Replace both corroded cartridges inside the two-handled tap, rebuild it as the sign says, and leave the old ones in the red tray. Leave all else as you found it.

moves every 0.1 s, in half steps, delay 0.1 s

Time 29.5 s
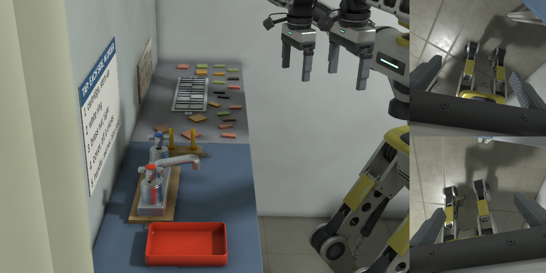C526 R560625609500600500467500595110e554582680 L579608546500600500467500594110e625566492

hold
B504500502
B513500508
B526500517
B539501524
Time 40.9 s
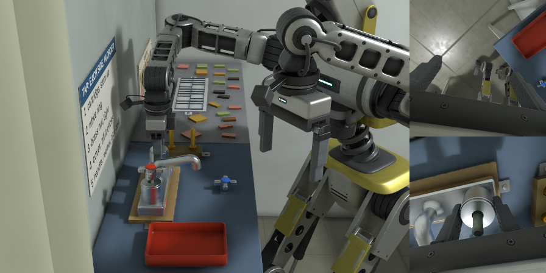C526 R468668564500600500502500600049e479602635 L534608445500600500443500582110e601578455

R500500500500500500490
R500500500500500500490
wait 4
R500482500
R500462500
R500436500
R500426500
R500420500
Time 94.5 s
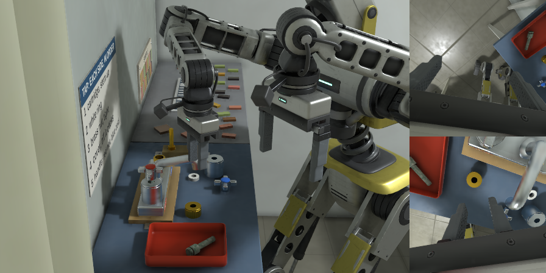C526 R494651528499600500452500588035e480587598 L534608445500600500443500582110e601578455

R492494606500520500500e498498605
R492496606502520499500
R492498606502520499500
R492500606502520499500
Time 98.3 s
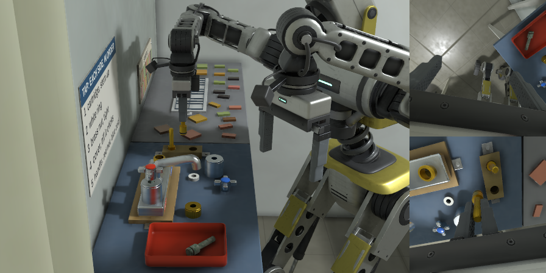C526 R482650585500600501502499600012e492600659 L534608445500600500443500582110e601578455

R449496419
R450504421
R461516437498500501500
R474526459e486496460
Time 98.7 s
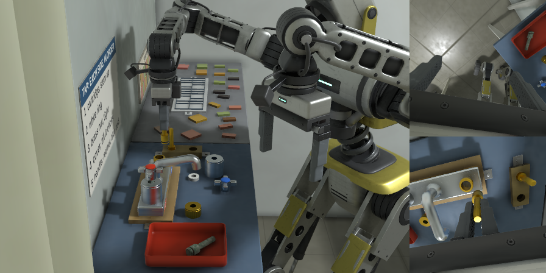C526 R471650568500600501502499600012e483593640 L534608445500600500443500582110e601578455

R487518482
R495506496
hold
hold
R501510502
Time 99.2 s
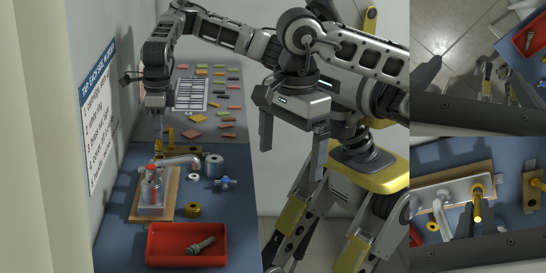C526 R468653564500600500502500600012e481592635 L534608445500600500443500582110e601578455

R501520502
R500524500
R500524500
R500528500
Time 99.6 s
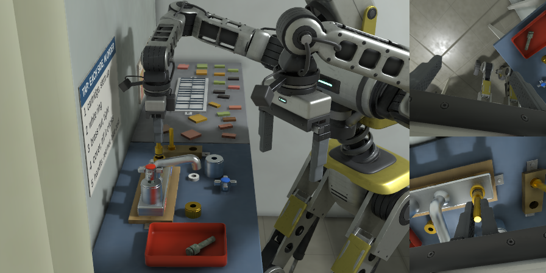C526 R468656564500600500502500600012e480594635 L534608445500600500443500582110e601578455

R500530500
R500532500
R501532502
R501530502
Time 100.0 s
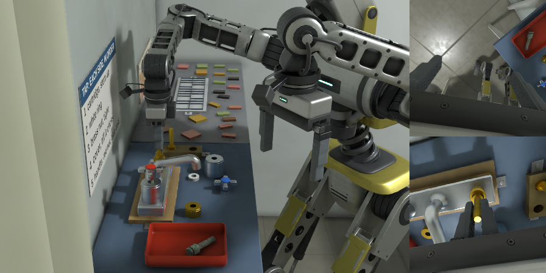C526 R468661564500600500502500600012e480595634 L534607445500600500443500582110e601578455

R500530500
R500530500
hold
hold
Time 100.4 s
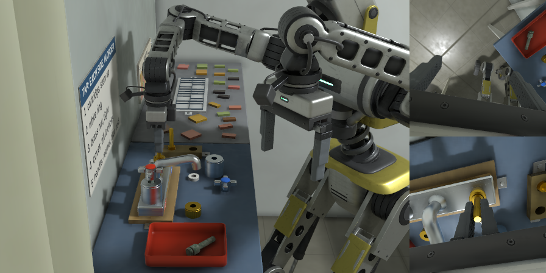C526 R468663564499600500502500600012e480596634 L534607446500600500443500582110e601578455

hold
R499516503
R498506501
R500502500
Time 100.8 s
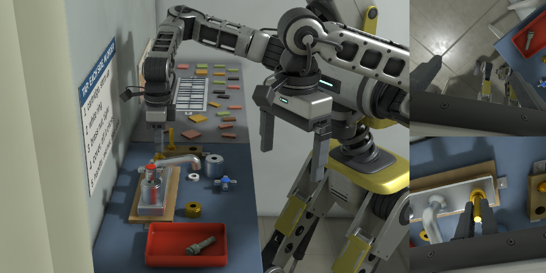C526 R468663564500600500502500600012e480596634 L534608445500600500443500582110e601578455

hold
hold
hold
R500502500500500500523
hold
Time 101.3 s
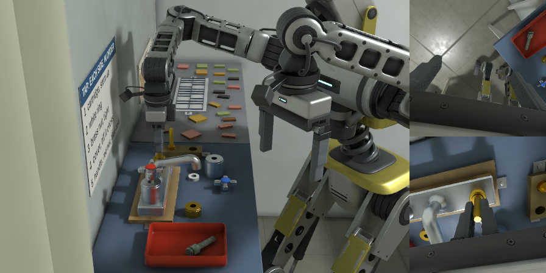C526 R468663564500600500502500600012e480596634 L534607445500600500443500582110e601578455

hold
hold
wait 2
R500482500
R500464500e505482504
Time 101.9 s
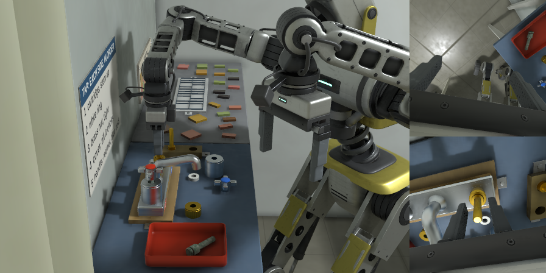C526 R468663564500600500502500600035e480596634 L534608445500600500443500582110e601578455

R500452500e506476503
R505446501500500500513
R532452500
R562468499
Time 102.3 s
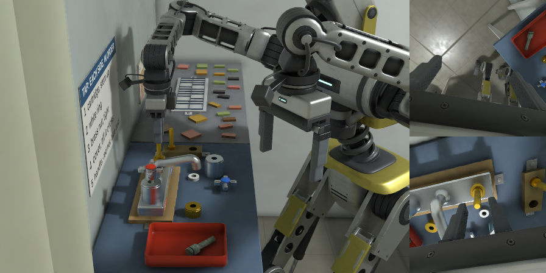C526 R469653564500600500502500600037e481592635 L534608445500600500443500582110e601578455

R580502498
R582538499
R565570497
R545584497e488520484
